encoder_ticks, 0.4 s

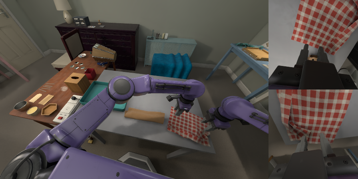R joints 141 78 31 122 -58 -94 -27, 408 -345 58, -1 0 -100, 100 8 -1, 38. L joints 102 -21 70 54 -35 -95 11, 455 -183 71, -5 0 -100, -100 -5 5, 28. Torso joints 636. Base. Camera 126 18 590, 64 15 -75, 23 -97 0
3654,2941,2404,3440,1387,975,1736,38,3212,1813,2847,2662,1650,972,2169,28,636,0,0,2048

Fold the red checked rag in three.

3586,2794,2450,3318,1447,1064,1651,42,3212,1813,2847,2662,1650,972,2169,28,636,0,0,2048
